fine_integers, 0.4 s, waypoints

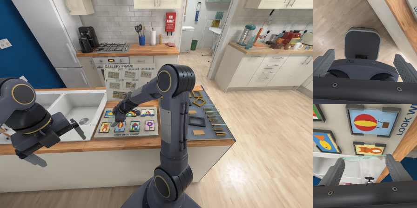R 526 -248 93, 51 37 -77, -72 68 -15, 75. L 378 -6 281, 0 0 -100, 0 -100 0, 110. Base. Head -50 42. Camera 26 -65 645, 48 -57 -67, -77 -64 0
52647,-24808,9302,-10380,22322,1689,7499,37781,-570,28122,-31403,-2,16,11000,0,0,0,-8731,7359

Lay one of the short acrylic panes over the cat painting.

56045,-20975,6405,-9061,22395,2703,6782,37765,-584,28122,-31411,-2,11,11000,5,-5,1,-8717,7359
